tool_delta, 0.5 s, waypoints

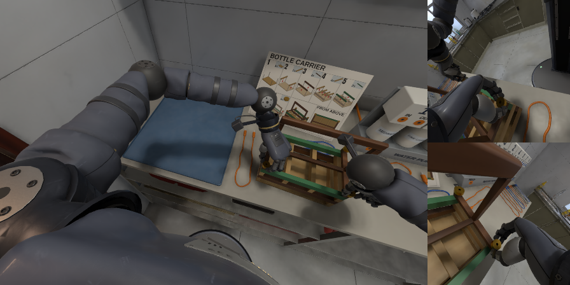R 425 507 162, 1 100 -1, 100 -1 3, 17, tips 16 30 124, 24 64 125, 6 61 126, -10 42 56, -22 42 51. L 182 505 263, 0 100 0, -52 0 85, 18, tips 17 -30 125, 24 -63 125, 6 -63 125, -10 -43 56, -22 -42 51. Base. Head 25 55. Camera 643, 0 82 57, 100 0 0

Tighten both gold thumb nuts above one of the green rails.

R502500500500501459510t500494500i500505500m500506500r500500501l500500500 L500500500500500458510t500506500i500494500m500495500r500500500l500500500 B500500500 E501499
